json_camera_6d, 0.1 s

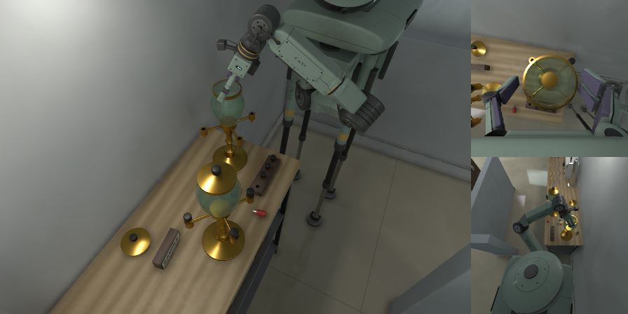R -27 -215 947, -40 49 77, 30 -72 62, 105. Base. Camera 922, -1 -65 -76
{"arm": {"position": [-0.027, -0.215, 0.947], "rotation": [-0.864, -0.483, -0.144, 0.301, -0.724, 0.621], "gripper": 0.105}, "base": [0.000, 0.000, 0.000]}

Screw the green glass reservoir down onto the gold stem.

{"arm": {"position": [-0.027, -0.215, 0.947], "rotation": [-0.906, -0.262, -0.332, -0.017, -0.761, 0.648], "gripper": 0.105}, "base": [0.000, 0.000, 0.000]}
